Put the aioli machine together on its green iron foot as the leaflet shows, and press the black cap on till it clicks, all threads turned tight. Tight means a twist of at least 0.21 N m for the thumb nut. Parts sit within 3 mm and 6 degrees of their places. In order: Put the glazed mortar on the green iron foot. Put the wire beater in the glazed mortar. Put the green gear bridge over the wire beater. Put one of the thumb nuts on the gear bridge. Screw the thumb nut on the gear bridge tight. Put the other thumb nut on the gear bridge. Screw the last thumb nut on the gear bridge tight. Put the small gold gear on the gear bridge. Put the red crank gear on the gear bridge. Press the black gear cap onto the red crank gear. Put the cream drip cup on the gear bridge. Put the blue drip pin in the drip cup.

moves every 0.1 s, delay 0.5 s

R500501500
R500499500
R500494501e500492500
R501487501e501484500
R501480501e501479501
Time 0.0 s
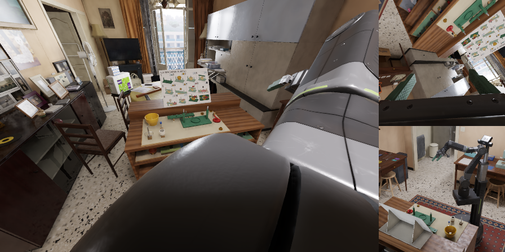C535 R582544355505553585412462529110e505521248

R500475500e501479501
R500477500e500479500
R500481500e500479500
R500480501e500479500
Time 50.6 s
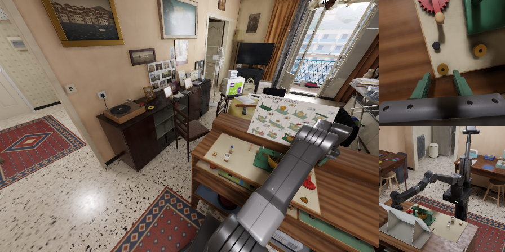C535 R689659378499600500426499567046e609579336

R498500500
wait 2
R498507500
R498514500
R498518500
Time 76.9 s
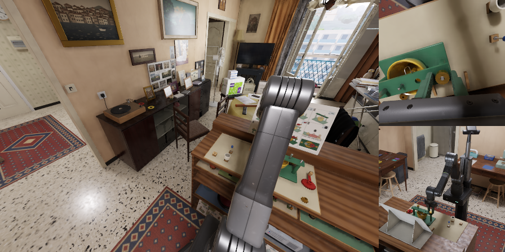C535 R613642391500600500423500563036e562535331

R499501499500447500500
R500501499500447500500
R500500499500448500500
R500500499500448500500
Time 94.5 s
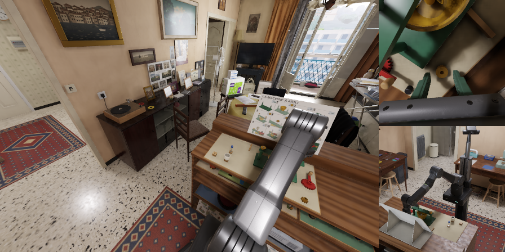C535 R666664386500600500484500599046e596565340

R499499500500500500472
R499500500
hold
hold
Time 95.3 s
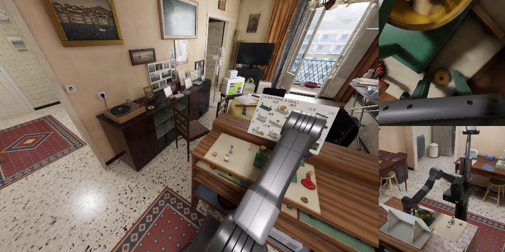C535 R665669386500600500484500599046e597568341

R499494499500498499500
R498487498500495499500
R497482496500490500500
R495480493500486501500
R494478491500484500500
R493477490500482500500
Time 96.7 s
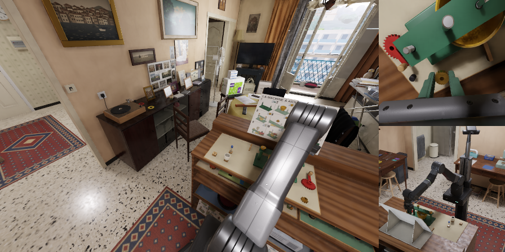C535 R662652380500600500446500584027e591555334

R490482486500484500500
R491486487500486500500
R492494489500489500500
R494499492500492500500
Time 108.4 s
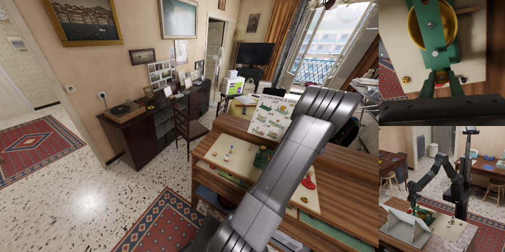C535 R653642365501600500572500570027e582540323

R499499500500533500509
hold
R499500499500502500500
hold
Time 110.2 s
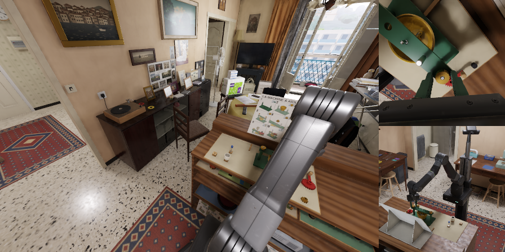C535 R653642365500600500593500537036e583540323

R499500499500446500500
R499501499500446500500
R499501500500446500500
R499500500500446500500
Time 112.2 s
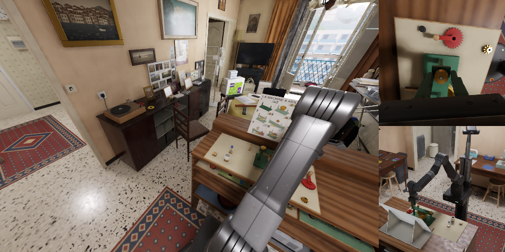C535 R652642365500600500470500405036e583540323

R499500500500501500480
R499500500
hold
hold
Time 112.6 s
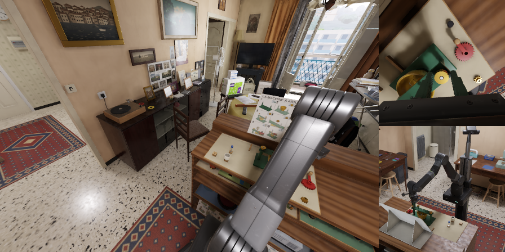C535 R653642365500600499536500407036e583540323

hold
hold
R499500499500503499500
R499500499500522499500
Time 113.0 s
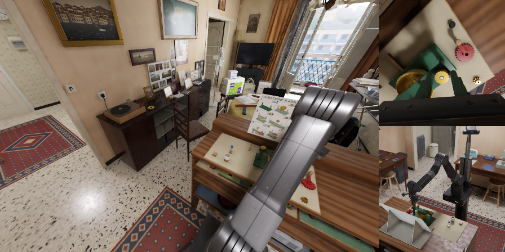C535 R653642365500600500537500407036e583540323

R499500499500542500500
R499500499500552500500
R499500499500554500500
R499500499500554500500
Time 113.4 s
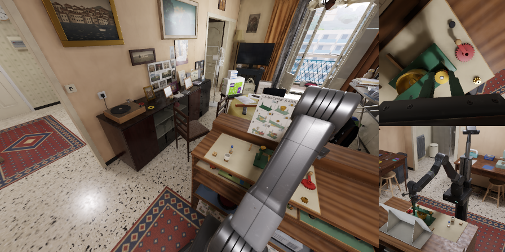C535 R652642365500600500536500407026e583540323

R499500499500554500500
R499500498500554500500
R499500498500554500500
R499500498500554500500
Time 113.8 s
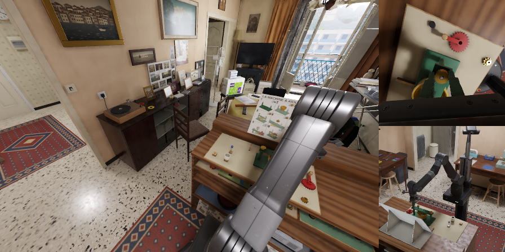C535 R652642365500600500476500403026e583540323

R499500498500554500500
R499500498500555500500
R498500498500555500500
R498500498500554500500
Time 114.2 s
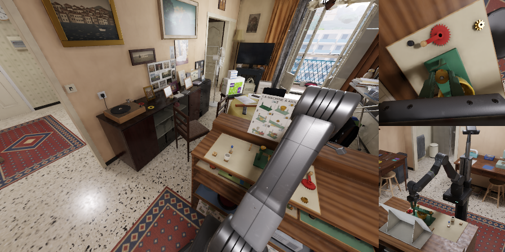C535 R652642365500600500414500449026e583540323

R498500498500554500500
R498500498500554500500
R498500498500554500500
R498500498500554500500
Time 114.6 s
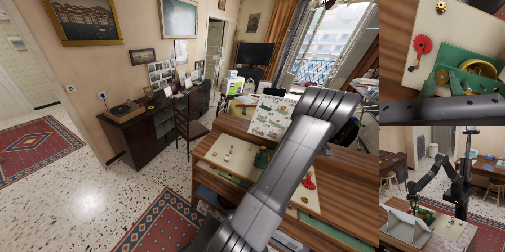C535 R653642365500600500404500528026e583540323

R498500498500554500500
R498500499500554500500
R497500499500554500500
R497500499500554500500
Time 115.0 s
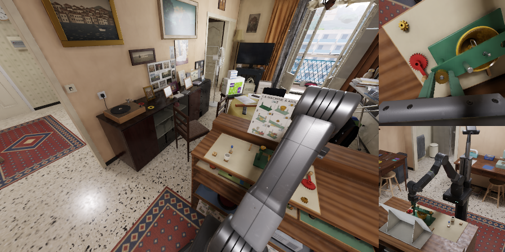C535 R653642365500600500453500588026e583540323

R498500499500554500500
R498500499500554500500
R498499499500554500500
R498499500500554500500
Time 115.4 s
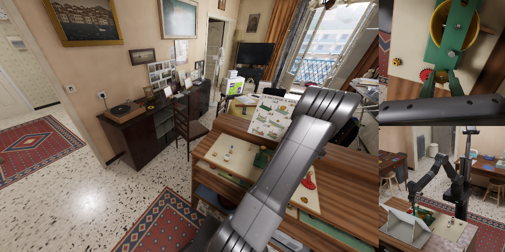C535 R653642365500600500531500595026e583540323

R498499500500554500500
R498499500500554500500
R498499500500551500510
R499499500500532500500
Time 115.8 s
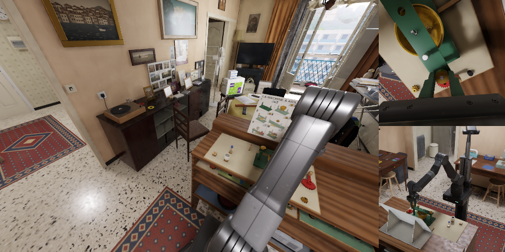C535 R653642365500600500590500544026e583540323

R499499500500512500500
hold
hold
hold
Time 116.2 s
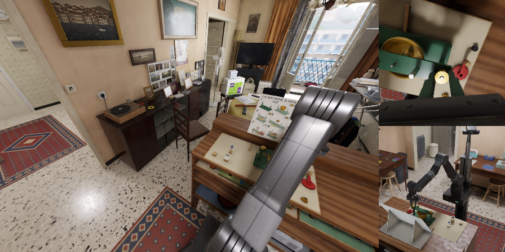C535 R652642365500600500594500466026e583540323

hold
hold
hold
R499501499500478500500
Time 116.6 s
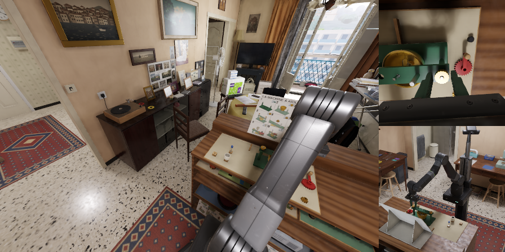C535 R653642365500600500586500448036e583540323

R499501499500455500500
R499500499500447500500
R499500499500446500500
R499500499500446500500
R499501500500446500500
R499500500500446500500
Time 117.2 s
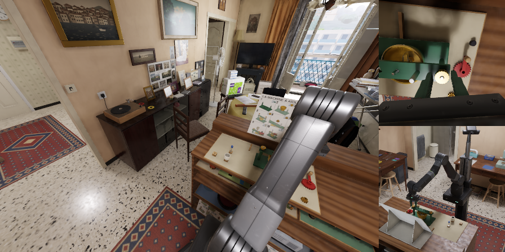C535 R653642365500600500595500469036e583540323

R499500500500446500500
R499500499500446500500
R499501499500446500500
R499500499500446500500
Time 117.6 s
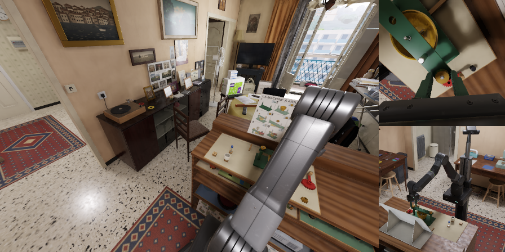C535 R653642365500600500589500546036e583540323

R499500499500446500500
R499500500500446500500
R499500500500446500500
R499500500500446500500
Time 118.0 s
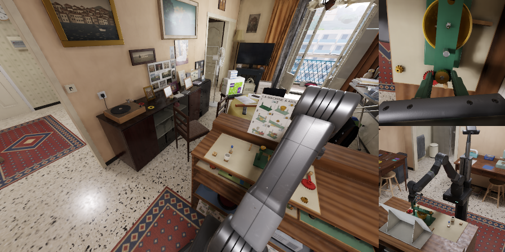C535 R653642365500600500528500596036e583540323

R499501499500446500500
R499501499500446500500
R499500499500446500500
R499500499500446500500
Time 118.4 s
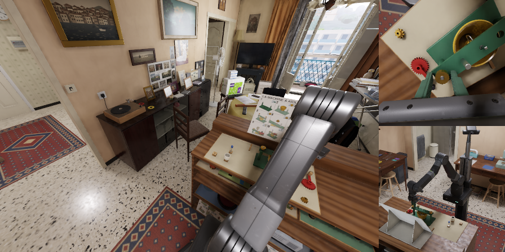C535 R653642365500600500450500587036e583540323

R499500499500446499500
R499501500500446499500
R498500500500446500500
R499500500500446500500
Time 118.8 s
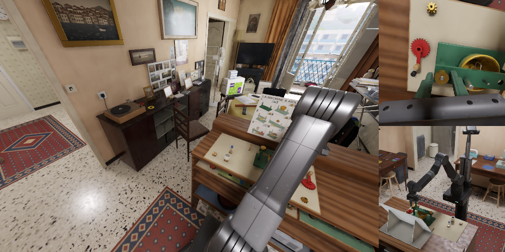C535 R653642365500600500403500524036e583540323

R499500499500446500500
R499501499500446500500
R499501499500446499500
R499500500500446499500
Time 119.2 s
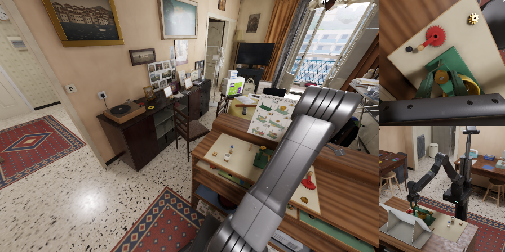C535 R653642365500600500415500447036e583540323

R499500500500450500500
R499500500500468500500
R499501499500488500500
hold
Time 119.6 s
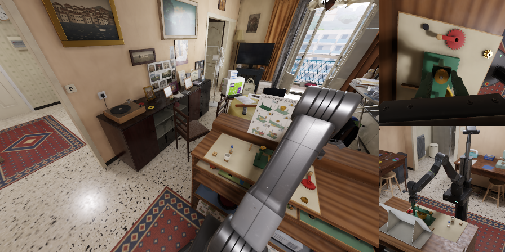C535 R653642365500600500479500402036e583540323

R499500499500501500480
hold
hold
hold
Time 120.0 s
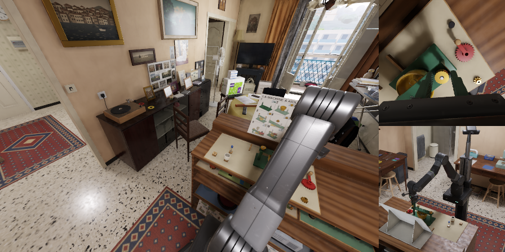C535 R653642365500600500537500407036e583540323

hold
hold
R499501499500503500500
R499501499500522500500
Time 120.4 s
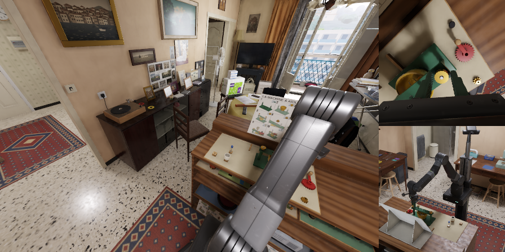C535 R653642365500600500537500407036e583540323

R499501499500542500500
R499500499500551500500
R499500499500553500500
R499500499500554500500
R499500499500554500500
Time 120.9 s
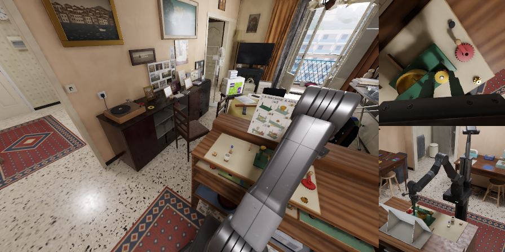C535 R653642365500600500535500406027e583540323

R499500499500553500500
R499500498500553500500
R499500498500554500500
R499500498500554500500
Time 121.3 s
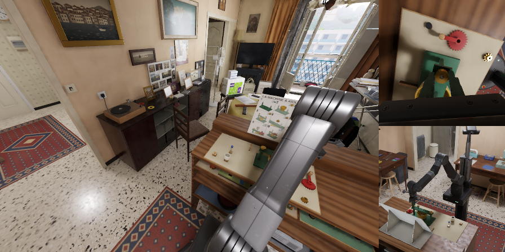C535 R652642365500600500467500405027e583540323

R499500498500553500500
R498500498500553500500
R498500498500554500500
R498500498500554500500
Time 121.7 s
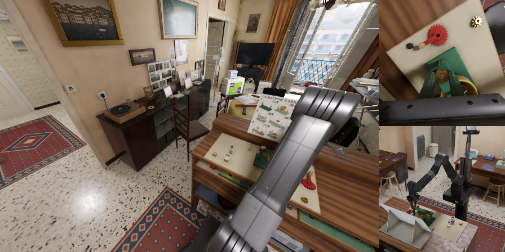C535 R652642365500600500410500457027e583540323

R498500498500553500500
R498500498500553501500
R498500498500554501500
R498500498500554501500
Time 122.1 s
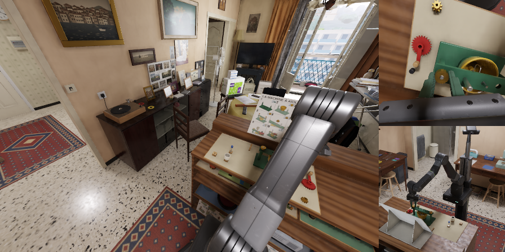C535 R653642365500600501406500535027e583540322

R498500499500553500500
R498500499500553500500
R498500499500554500500
R498500499500552500500
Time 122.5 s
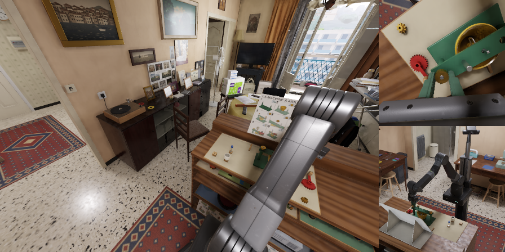C535 R653642365501600500459500591027e582540322

R498500499500542500500
R498500499500532500500
R498500499500528500500
R498500500500527500500
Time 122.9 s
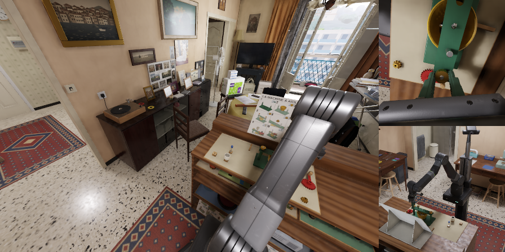C535 R653642365501600500536500593027e583540323

R498500500501527500500
R498500499501527500500
R499500499500527500500
R498500499500525500500
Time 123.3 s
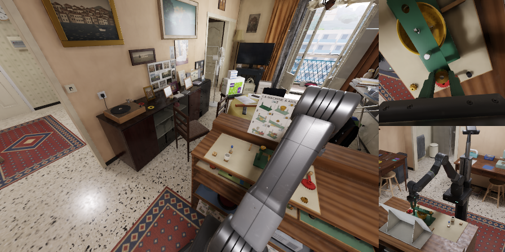C535 R653642365500600500585500553027e583540323

R498500500500516500500
hold
hold
R498500499500508500500
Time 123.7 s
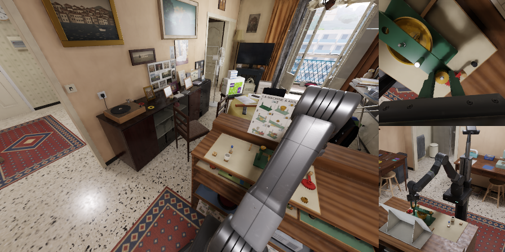C535 R653642365500600501599499517027e583540322

R498500499500516500500
R498500499500519500500
R499500499500518500500
R499500500500511500500
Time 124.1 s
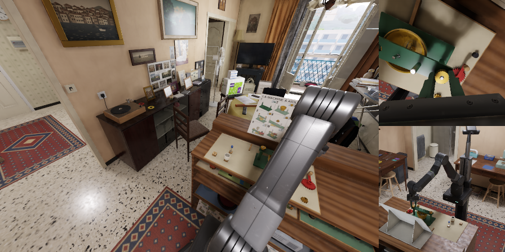C535 R653642365500600500600500494026e583540323

R499500500
hold
R499500500500501500500
hold
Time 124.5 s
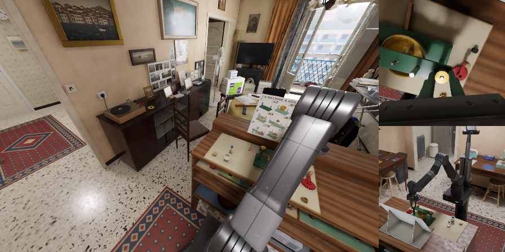C535 R652642365500600500597500477027e582540323

R499500500500502500500
R499500500500508500500
R499500500501514500500
R499500499501518500500
R498500499500517500500
R499500499500510500500
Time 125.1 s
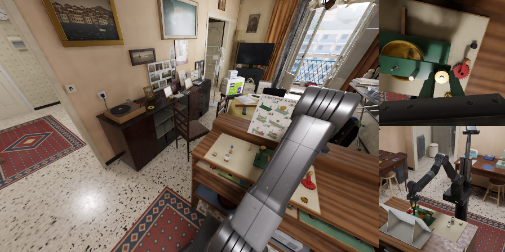C535 R653642365500600500595500468027e583540323

R499500500500504500500
hold
hold
R499500499500501500512
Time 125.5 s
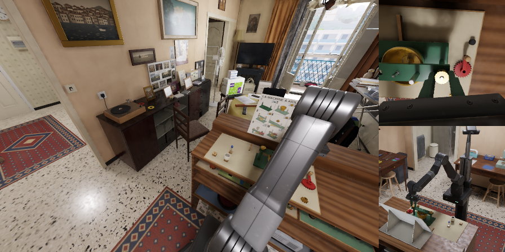C535 R653642365500600500588500452027e583540323

hold
hold
hold
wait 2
R499491500
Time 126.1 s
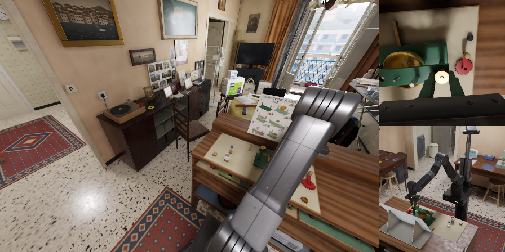C535 R653642365500600500583500445026e583540323

R498481499501499499500
R497480491504496497500
R496486483508492495500
R496497476511490494500
R494507472513489493497
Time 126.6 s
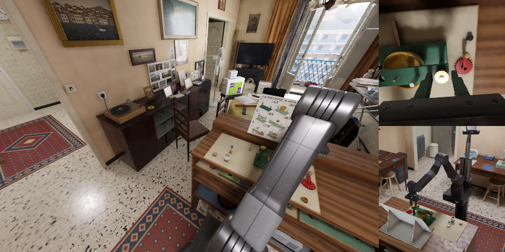C535 R653642365500600500583500444038e583540323

R494514471513488494500
R493516472513488495500
R493517473513489495500
R493518473513489496500
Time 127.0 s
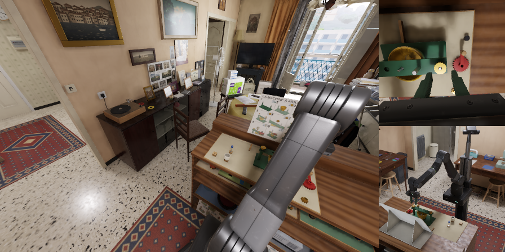C535 R652635362504600506586500449038e578534317

R493518473514488497500
R492519473514488497500
R492519473514488497500
R492518474514488498500
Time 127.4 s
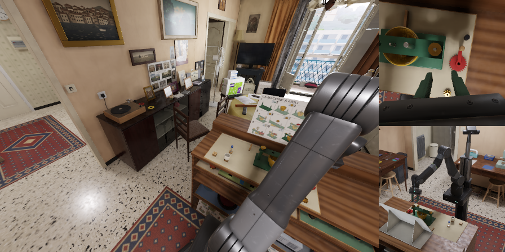C535 R650639352509597524593500463038e575528306

R492516476513489499500
R492514478511490500500
R493510483509492500500
R496506488506494500500
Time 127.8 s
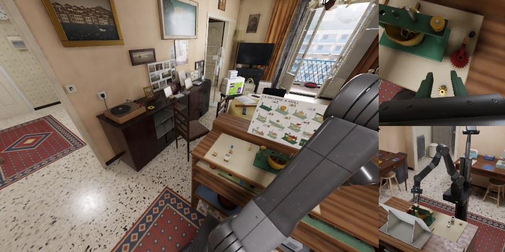C535 R647647339509588547598500481035e579528297

R497503494503497500500
hold
R498501500
hold
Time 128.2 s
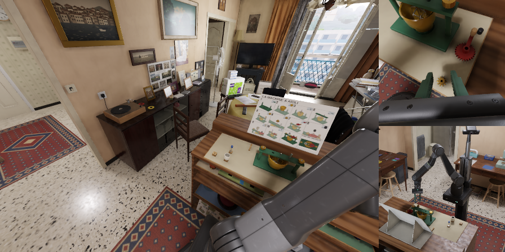C535 R644654329502577563600500497035e589532289

R499502500
R500507503
R500514506
R500517508
